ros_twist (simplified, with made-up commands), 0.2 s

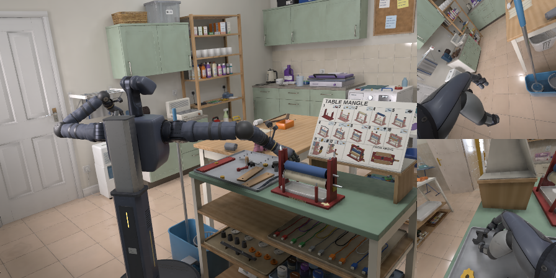R 405 -758 52, 56 -38 -74, -56 -83 1, 13, tips 15 27 124, 15 67 125, 7 44 64, -10 41 57, -22 41 52. L 410 345 270, 0 1 -100, -100 0 0, 75, tips 15 -2 125, 24 -92 125, 6 -92 126, -10 -40 66, -21 -40 59. Base. Camera -1457 -895 701, 91 31 -26, 30 -95 -8

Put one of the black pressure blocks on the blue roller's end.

right_twist: {linear: {x: -0.055, y: 0.004, z: 0.169}, angular: {x: 0.03, y: 0.03, z: 0.00}}
right_gripper: {position: 0.000}
right_thumb: {thumb_x: 0.000, thumb_y: 0.000, thumb_z: 0.000}
right_index: {index_x: 0.000, index_y: 0.000, index_z: 0.000}
right_middle: {middle_x: 0.000, middle_y: 0.005, middle_z: -0.004}
right_ring: {ring_x: -0.005, ring_y: 0.004, ring_z: -0.003}
right_little: {little_x: 0.000, little_y: 0.000, little_z: 0.000}
left_twist: {linear: {x: 0.000, y: 0.000, z: 0.000}, angular: {x: 0.00, y: 0.00, z: 0.00}}
left_gripper: {position: 0.075}
left_thumb: {thumb_x: 0.000, thumb_y: 0.000, thumb_z: 0.000}
left_index: {index_x: 0.000, index_y: 0.000, index_z: 0.000}
left_middle: {middle_x: 0.000, middle_y: 0.000, middle_z: 0.000}
left_ring: {ring_x: 0.000, ring_y: 0.000, ring_z: 0.000}
left_little: {little_x: 0.000, little_y: 0.000, little_z: 0.000}
cmd_vel: {linear: {x: 0.000, y: 0.000}, angular: {z: 0.00}}
